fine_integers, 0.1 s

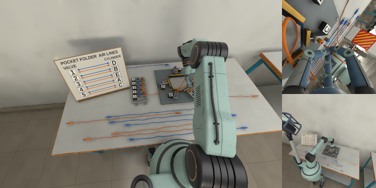R 446 -202 904, -71 -26 -65, -65 -12 75, 1, tips 0 -5 143, 10 3 145, -10 2 145. Base. Head -5 60. Camera 35 204 1551, 50 -4 -87, -9 -100 0
44621,-20191,90403,18492,-14560,-5700,89,0,-470,14283,972,275,14482,-1028,227,14502,0,0,0,-867,10456

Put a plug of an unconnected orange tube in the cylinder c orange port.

44811,-20308,90003,18491,-14558,-5704,41,0,257,13866,-805,-431,13363,880,-535,13294,1,-8,0,-871,10454
